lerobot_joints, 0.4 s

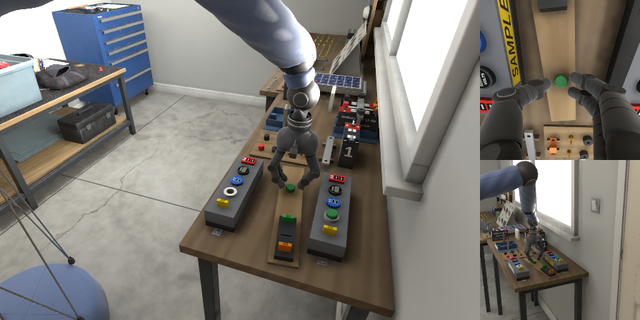R joints -51 118 18 88 -54 18 1, 678 -744 49, 0 0 -100, -34 94 0, 31, tips 0 -27 177, 15 26 178, -15 26 178. Torso joints 687. Base. Camera 60 -1063 585, 63 53 -56, 64 -77 0
{"j1.pos": -50.8, "j2.pos": 117.6, "j3.pos": 17.8, "j4.pos": 88.4, "j5.pos": -53.9, "j6.pos": 17.5, "j7.pos": 1.1, "grip.pos": 20, "thumb_x.pos": 0.0, "thumb_y.pos": -27.3, "thumb_z.pos": 176.8, "index_x.pos": 15.2, "index_y.pos": 25.9, "index_z.pos": 178.2, "middle_x.pos": -15.2, "middle_y.pos": 26.0, "middle_z.pos": 178.3, "t1.pos": 686.8, "forward.pos": 0.0, "left.pos": 0.0, "turn_left.pos": 0.0}

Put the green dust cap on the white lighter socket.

{"j1.pos": -52.4, "j2.pos": 117.7, "j3.pos": 18.0, "j4.pos": 88.2, "j5.pos": -52.6, "j6.pos": 17.2, "j7.pos": 1.4, "grip.pos": 15, "thumb_x.pos": 0.0, "thumb_y.pos": -25.7, "thumb_z.pos": 176.3, "index_x.pos": 15.2, "index_y.pos": 23.8, "index_z.pos": 178.7, "middle_x.pos": -15.2, "middle_y.pos": 23.9, "middle_z.pos": 178.8, "t1.pos": 686.8, "forward.pos": 0.0, "left.pos": 0.1, "turn_left.pos": 0.0}
